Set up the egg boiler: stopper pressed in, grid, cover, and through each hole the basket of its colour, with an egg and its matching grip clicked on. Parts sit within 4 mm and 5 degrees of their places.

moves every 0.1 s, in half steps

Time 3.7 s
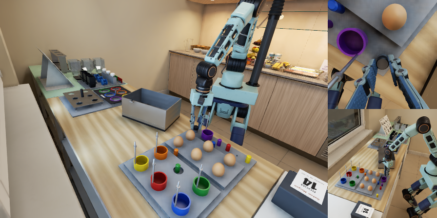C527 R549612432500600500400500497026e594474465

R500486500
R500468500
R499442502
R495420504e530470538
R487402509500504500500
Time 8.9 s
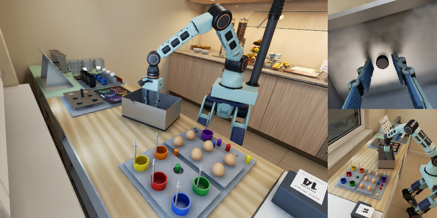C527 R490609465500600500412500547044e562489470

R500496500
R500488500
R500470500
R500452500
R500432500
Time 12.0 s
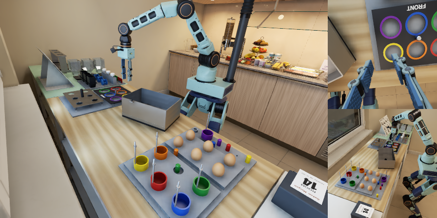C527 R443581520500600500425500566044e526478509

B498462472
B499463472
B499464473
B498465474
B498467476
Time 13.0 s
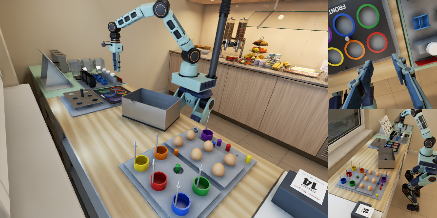C527 R415581569500600500438500578044e494478544

B499484488
B500487491
B500490493
B500494496
hold
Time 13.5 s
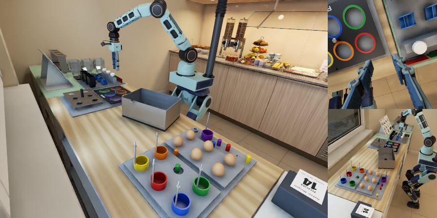C527 R412581577500600500440500580044e489478551

hold
hold
hold
R498500499500500500497
R495502490
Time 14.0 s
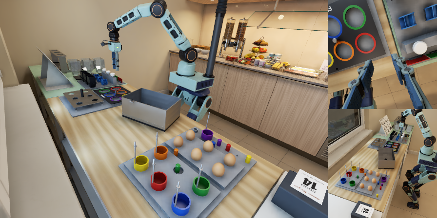C527 R412581576500600500440500580041e489479551

R489504476499502502500
R476508456498502503500
R464510437497502505500
R457514421497504505500
R451516412497504505500
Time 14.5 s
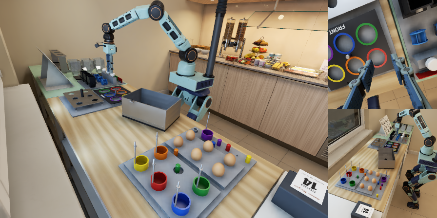C527 R403583560497600498442500582041e487482547

R449516409496504507500
R451516410496504507500
R451514410496504507500
R451516410496504507500e478542467
R451516410495504508500e478544467
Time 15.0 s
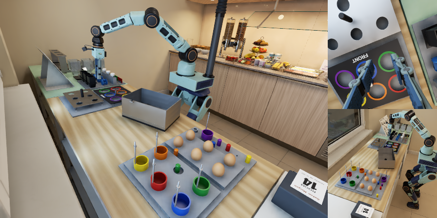C527 R389588536491599495445500584041e480493538

R451516410495504508500e478548472
R449516409493504507500e474554477
R451516412496504507500
R454514419496504507500
R459512429496502507500
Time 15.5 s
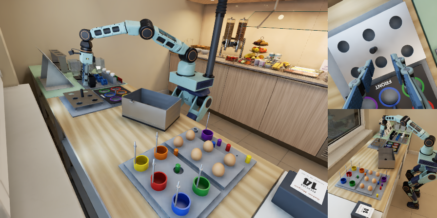C527 R376592512486599492449500586041e473509532

R470508450497502505500
R483504470
R492502486
R498502496497500501500
hold
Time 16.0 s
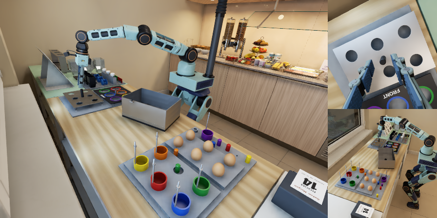C527 R373593506484598491449500586041e469517531

hold
hold
R500512500500500500491
R501526498
R501540498
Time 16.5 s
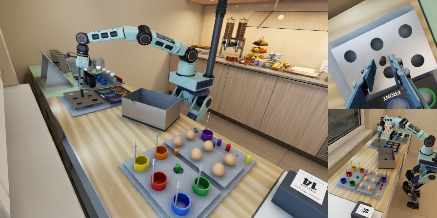C527 R373596506484598490449500586032e469517531

R501544498
R502542501
R500532500
R500516500
hold
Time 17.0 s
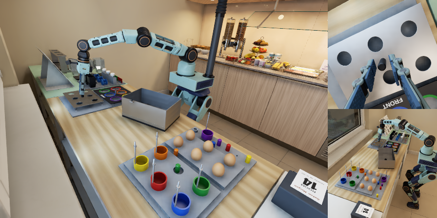C527 R373605506484598490449500586032e469520530

hold
R500498500500500500468
R500500500
hold
hold
hold
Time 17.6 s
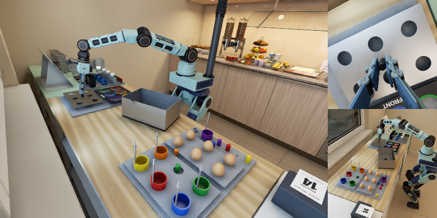C527 R373605506484598490449500586015e469520530

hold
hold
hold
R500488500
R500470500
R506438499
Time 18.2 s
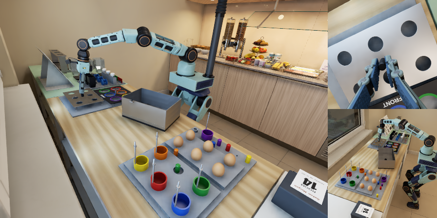C527 R373604506484598490449500586015e469519530

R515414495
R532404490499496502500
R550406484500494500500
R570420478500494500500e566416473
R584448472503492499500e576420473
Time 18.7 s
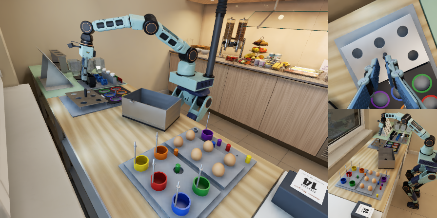C527 R382580504483598489447500585016e481500527

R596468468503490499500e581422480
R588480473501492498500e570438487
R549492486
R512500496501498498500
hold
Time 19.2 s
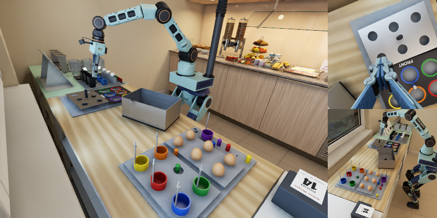C527 R401574497484598489441500581000e496486525

hold
hold
R493506503500498500540
R487514506501498498540
R473528509502496497540
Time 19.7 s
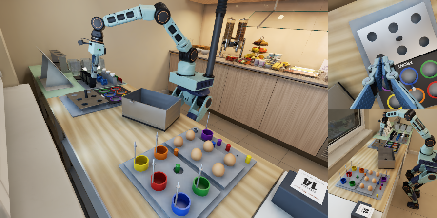C527 R399575498485598489441500580008e494488525

R459538512503492495534
R449550517505490496500
R442556520505490496500
R446552518503490495500
R454544516503492495500
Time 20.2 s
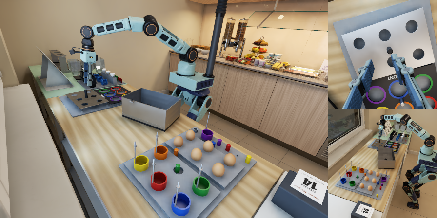C527 R387587502490599492435499576042e477506527

R469530511502494497500
R481518504
R490506501500498500500
R497502501
hold
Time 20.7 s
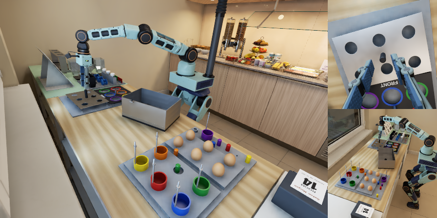C527 R381593504493600493431500573042e471516530

hold
R498512499499500502490
R498526499
R498538499
R498544499
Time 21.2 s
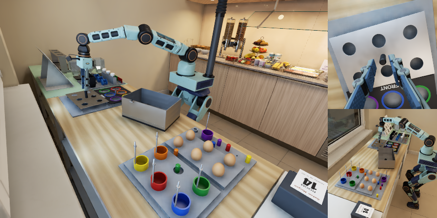C527 R381598504492599493431500573032e471516529

R500540500
R500530500
R500516500
hold
hold
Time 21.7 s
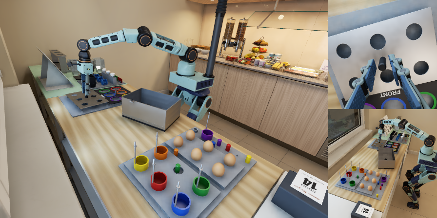C527 R381605504492599493431500573032e470519529

R500500500500500500468
hold
hold
hold
hold
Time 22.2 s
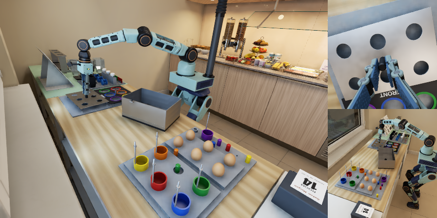C527 R381605504492599493431500573015e470519529

hold
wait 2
R500488500
R501472498
R504442498
R514418497500498500500
